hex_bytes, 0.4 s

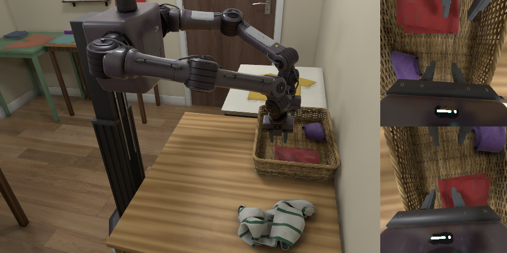R 302 747 1014, 16 95 26, 95 -8 -29, 40. L 355 739 1120, 0 99 -13, -95 4 29, 40. Base. Camera 820, -4 54 84, 100 8 0

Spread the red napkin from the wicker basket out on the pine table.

7BA7F18FB800800800A2F7E280D8FA800800800A20800800800
